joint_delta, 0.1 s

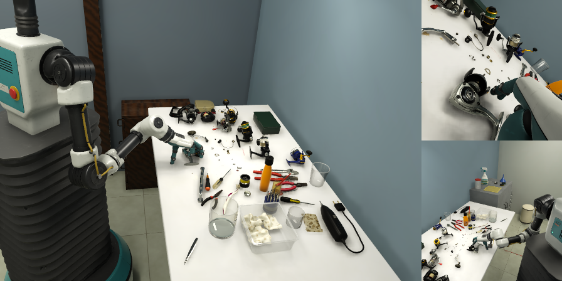R joints -12 14 117 -25 -70 48, 376 -377 20, 9 -20 -98, 76 -62 20, 96, tips 16 -19 120, 24 103 125, 6 104 125, -10 40 66, -21 39 60. Torso joints 306. Camera -636 -1075 877, 73 43 -53, 54 -84 8

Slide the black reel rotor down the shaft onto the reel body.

R494496487482522514496t502517505i500501500m500500500r500500500l499501499
